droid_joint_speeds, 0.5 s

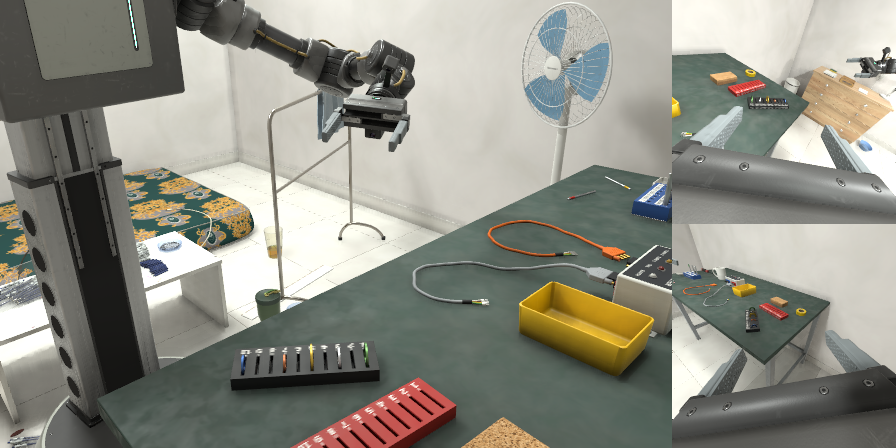R joints -30 43 44 132 -49 -1 -134, 416 -415 241, 85 44 -29, 52 -80 30, 110. L joints 37 52 -33 100 -48 22 -124, 559 222 235, 31 -91 -28, -94 -34 7, 110. Torso joints 761. Camera 1131 -507 469, -60 70 -39, 76 65 -3

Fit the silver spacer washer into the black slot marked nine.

[0.00, 0.00, 0.00, 0.00, 0.00, 0.00, 0.00, 0.00, 0.00, 0.00, 0.00, -0.01, 0.00, 0.00, 0.00, 0.00, -0.042]
